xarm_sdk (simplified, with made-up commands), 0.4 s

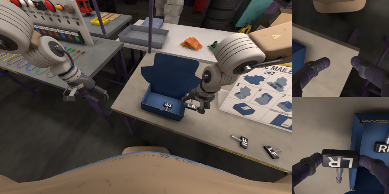R 340 -236 114, 10 -8 -99, 35 93 -3, 50, tips 0 -34 146, 0 33 146. L 339 208 177, 0 -24 -97, 1 97 -24, 30, tips 0 23 146, 0 -23 147. Base. Head 0 55. Camera 94 0 551, 57 0 -82, 0 -100 0
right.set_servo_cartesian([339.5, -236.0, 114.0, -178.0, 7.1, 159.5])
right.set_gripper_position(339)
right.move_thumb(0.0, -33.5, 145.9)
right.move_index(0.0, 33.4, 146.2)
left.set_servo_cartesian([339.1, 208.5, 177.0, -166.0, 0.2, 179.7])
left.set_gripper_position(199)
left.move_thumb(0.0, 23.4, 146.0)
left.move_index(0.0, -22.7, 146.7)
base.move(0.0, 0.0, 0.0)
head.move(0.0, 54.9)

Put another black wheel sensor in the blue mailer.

right.set_servo_cartesian([366.7, -122.7, 117.3, -179.3, 2.6, 159.9])
right.set_gripper_position(238)
right.move_thumb(0.0, -19.0, 142.9)
right.move_index(0.0, 13.5, 141.4)
left.set_servo_cartesian([339.1, 208.9, 177.0, -166.0, 0.2, 179.7])
left.set_gripper_position(202)
left.move_thumb(0.0, 23.8, 145.7)
left.move_index(0.0, -23.0, 146.8)
